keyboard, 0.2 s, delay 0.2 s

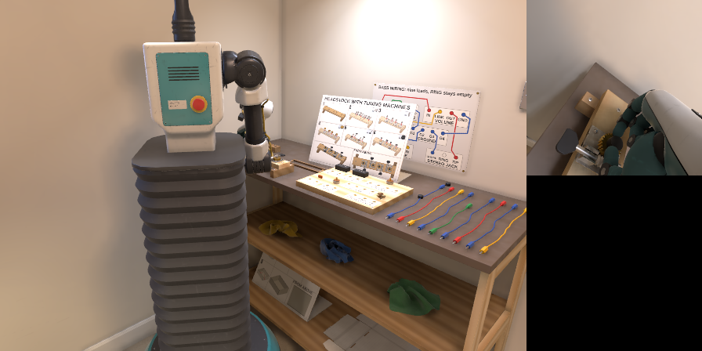R -90 446 1584, -3 100 3, -65 -4 76, 5, tips 18 32 106, 18 60 108, 6 44 66, -10 41 59, -22 41 53. Base. Camera 510, -1 35 94, 100 2 0

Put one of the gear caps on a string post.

> z9 thumb 0 -4 0 index 0 4 0
